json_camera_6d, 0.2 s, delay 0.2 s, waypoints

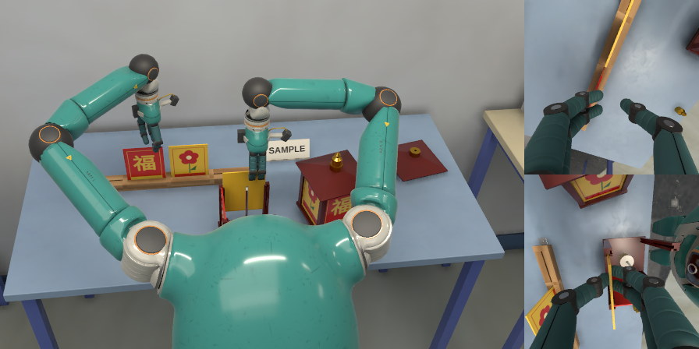R -17 -2 1521, -3 78 62, 12 62 -77, 0, tips 0 -9 144, 12 5 146, -12 5 146. L -295 -86 1630, -3 73 68, 47 61 -63, 24, tips 0 21 145, 12 -20 147, -12 -20 146. Base. Camera 1241, 3 -73 -68
{"right": {"position": [-0.017, -0.002, 1.521], "rotation": [0.992, -0.053, 0.115, 0.123, 0.620, -0.775], "gripper": 0.000, "thumb": [0.000, -0.009, 0.144], "index": [0.012, 0.005, 0.146], "middle": [-0.012, 0.005, 0.146]}, "left": {"position": [-0.295, -0.086, 1.630], "rotation": [0.880, -0.301, 0.366, 0.473, 0.611, -0.635], "gripper": 0.024, "thumb": [0.000, 0.021, 0.145], "index": [0.012, -0.020, 0.147], "middle": [-0.012, -0.020, 0.146]}, "base": [0.000, 0.000, 0.000]}

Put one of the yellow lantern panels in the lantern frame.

{"right": {"position": [-0.018, 0.033, 1.554], "rotation": [0.992, -0.051, 0.117, 0.123, 0.621, -0.774], "gripper": 0.001, "thumb": [0.000, 0.014, 0.131], "index": [0.012, -0.014, 0.136], "middle": [-0.012, -0.015, 0.135]}, "left": {"position": [-0.301, -0.097, 1.657], "rotation": [0.990, -0.067, 0.127, 0.138, 0.679, -0.721], "gripper": 0.023, "thumb": [0.000, 0.022, 0.145], "index": [0.012, -0.020, 0.147], "middle": [-0.012, -0.020, 0.146]}, "base": [0.000, 0.000, 0.000]}
